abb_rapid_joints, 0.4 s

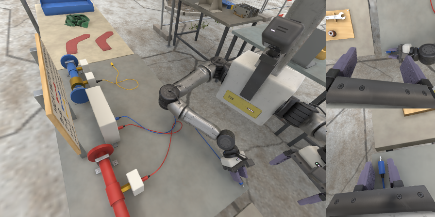R joints 85 9 -95 109 -128 39 41, 417 199 36, 19 78 -59, 97 -24 0, 29. L joints 115 56 -78 110 -78 94 28, 479 257 287, 37 -17 -91, -49 -87 -3, 94. Torso joints 177. Base. Camera 847 81 710, -50 -42 -76, -72 69 8
T_ROB_R: MoveAbsJ [85.4,8.9,-94.9,109.3,-128.1,39.5,40.7], vmax, fine, tool0;
T_ROB_R: g_MoveTo 29.5;
T_ROB_L: MoveAbsJ [114.8,56.0,-78.4,109.9,-77.7,94.4,27.8], vmax, fine, tool0;
T_ROB_L: g_MoveTo 94.0;
Set_torso [176.9];
Set_base [0.0,0.0,0.0];

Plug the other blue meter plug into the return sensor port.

T_ROB_R: MoveAbsJ [84.1,8.1,-95.5,107.9,-129.3,38.9,40.4], vmax, fine, tool0;
T_ROB_L: MoveAbsJ [114.9,55.9,-78.4,109.8,-77.7,94.4,27.8], vmax, fine, tool0;
